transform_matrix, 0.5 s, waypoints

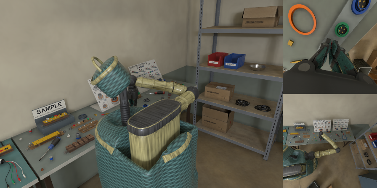R 450 -441 59, 0 0 -100, -97 -26 0, 6. Base. Camera -514 489 735, 63 -67 -39, -75 -66 -6
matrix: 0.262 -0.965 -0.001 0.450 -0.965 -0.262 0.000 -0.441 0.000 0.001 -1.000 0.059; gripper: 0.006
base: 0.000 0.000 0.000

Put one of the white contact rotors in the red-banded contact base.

matrix: 0.262 -0.965 0.000 0.450 -0.965 -0.262 0.001 -0.441 -0.001 0.000 -1.000 0.049; gripper: 0.004
